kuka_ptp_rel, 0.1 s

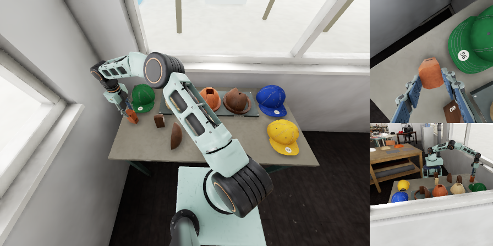R joints -34 66 37 57 -37 68 -7, 447 508 121, 0 0 -100, 96 -28 0, 45. Torso joints 409. Base. Camera -11 137 731, 53 2 -85, 4 -100 0

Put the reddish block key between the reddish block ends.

PTP_REL {A1 0.08, A2 -0.74, A3 0.16, A4 0.07, A5 0.28, A6 0.62, A7 -0.08}
GRIP(31.3)
